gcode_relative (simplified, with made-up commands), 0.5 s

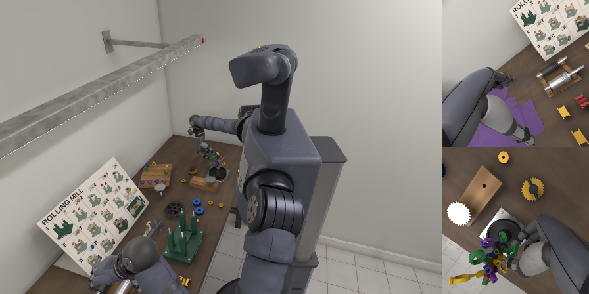R 233 -598 117, -79 34 -51, 54 -3 -84, 8, tips 15 30 124, 16 64 125, 6 44 67, -10 42 59, -22 41 54. L 454 239 290, 0 0 -100, -95 30 0, 96, tips 15 12 123, 21 -106 124, 4 -106 125, -13 -107 122, -28 -104 102. Base. Camera 190 622 981, -1 -84 -55, -100 0 1

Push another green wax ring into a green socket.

T1 G91 G1 X-7.2 Y6.0 Z-9.5 A0.0 B0.0 C0.0 S0.0
